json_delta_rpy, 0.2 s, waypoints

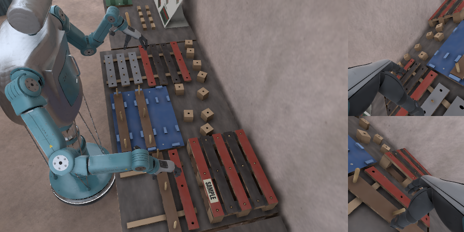R 569 -422 120, 0 0 -100, 98 19 0, 82, tips 15 -2 125, 21 95 126, 4 96 126. L 415 320 231, 0 0 -100, -100 0 0, 96, tips 15 12 123, 21 -106 124, 4 -106 125. Base. Camera 527 -988 1245, 7 62 -78, 100 -5 5

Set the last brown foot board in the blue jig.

{"right": {"position": {"x": 5.0, "y": -22.3, "z": -10.0}, "rotation": {"roll": -0.2, "pitch": -0.1, "yaw": 0.0}, "grip": 0.86, "thumb": {"thumb_x": 0.1, "thumb_y": 0.1, "thumb_z": 0.0}, "index": {"index_x": 0.0, "index_y": 0.2, "index_z": 0.0}, "middle": {"middle_x": 0.0, "middle_y": 0.2, "middle_z": 0.0}}, "left": {"position": {"x": 0.1, "y": 0.2, "z": -0.2}}, "base": {"forward": 0.1, "left": 0.0, "turn_left": 0.0}}
